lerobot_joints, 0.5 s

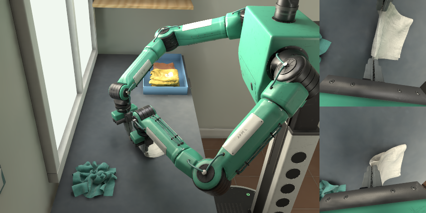R joints 71 19 -99 71 -89 72 -68, 608 -62 855, -20 11 -97, -86 -49 12, 2. L joints 43 25 -65 95 56 -83 -2, 540 52 856, -1 -22 -98, -86 -49 11, 2. Torso joints 755. Base. Camera 542 1113 1782, -5 -83 -55, -100 3 3
{"right_j1.pos": 71.3, "right_j2.pos": 18.9, "right_j3.pos": -99.0, "right_j4.pos": 71.2, "right_j5.pos": -89.3, "right_j6.pos": 72.0, "right_j7.pos": -67.5, "right_grip.pos": 2, "left_j1.pos": 43.1, "left_j2.pos": 25.3, "left_j3.pos": -64.7, "left_j4.pos": 94.5, "left_j5.pos": 55.5, "left_j6.pos": -82.9, "left_j7.pos": -1.9, "left_grip.pos": 2, "t1.pos": 755.5, "forward.pos": 0.0, "left.pos": 0.0, "turn_left.pos": 0.0}

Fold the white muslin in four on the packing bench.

{"right_j1.pos": 67.9, "right_j2.pos": 6.4, "right_j3.pos": -98.6, "right_j4.pos": 46.7, "right_j5.pos": -85.5, "right_j6.pos": 77.1, "right_j7.pos": -79.5, "right_grip.pos": 0, "left_j1.pos": 43.2, "left_j2.pos": 23.3, "left_j3.pos": -62.7, "left_j4.pos": 80.8, "left_j5.pos": 62.2, "left_j6.pos": -79.3, "left_j7.pos": -13.2, "left_grip.pos": 0, "t1.pos": 755.5, "forward.pos": 0.0, "left.pos": 0.0, "turn_left.pos": 0.0}
